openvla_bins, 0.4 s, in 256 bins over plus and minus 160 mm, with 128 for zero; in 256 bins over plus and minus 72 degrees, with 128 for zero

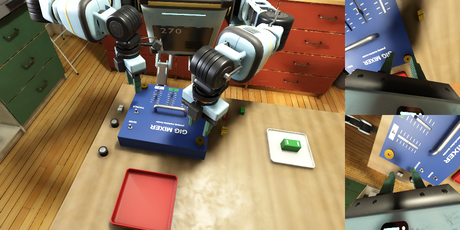R -127 -100 703, -2 65 76, 54 65 -54, 42. L 77 32 607, -3 64 77, 70 56 -44, 42. Base. Camera 1420, 2 -65 -76

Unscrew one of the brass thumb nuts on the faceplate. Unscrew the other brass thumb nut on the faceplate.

143 108 156 127 138 139 97 129 142 119 128 133 135 98 128 128 128
